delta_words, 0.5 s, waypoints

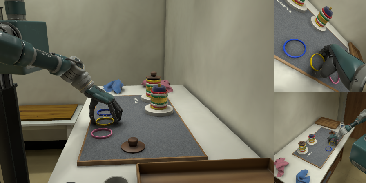R -121 333 804, 2 100 -3, 99 -1 11, 71, tips 15 2 124, 21 88 126, 4 89 125, -12 86 121, -27 88 110. Camera 361, 0 27 96, 100 0 0

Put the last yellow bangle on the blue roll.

R right 6 up 25 away 2 tipaway 0 close 20t501515500i500492500m500498500r500497500l499497500
